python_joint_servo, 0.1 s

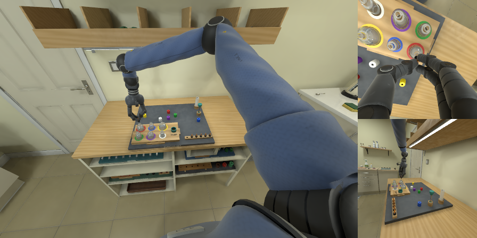R joints 108 16 -114 88 -67 23 71, 818 18 139, -7 9 -99, -3 100 9, 0, tips 0 -9 176, 15 8 178, -15 6 176. Torso joints 711. Base. Head -20 41. Camera 137 -33 675, 70 -26 -66, -34 -94 0
arm.servo_j([1.886, 0.281, -1.994, 1.539, -1.178, 0.397, 1.231])
arm.gripper.move(0.000)
arm.move_thumb(0.000, -0.009, 0.176)
arm.move_index(0.015, 0.008, 0.178)
arm.move_middle(-0.015, 0.006, 0.176)
torso.move(0.711)
base.move(0.000, 0.000, 0.000)
head.move(-0.352, 0.718)

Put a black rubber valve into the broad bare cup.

arm.servo_j([1.881, 0.281, -1.993, 1.535, -1.178, 0.404, 1.228])
arm.move_thumb(0.000, -0.005, 0.173)
arm.move_index(0.015, 0.000, 0.174)
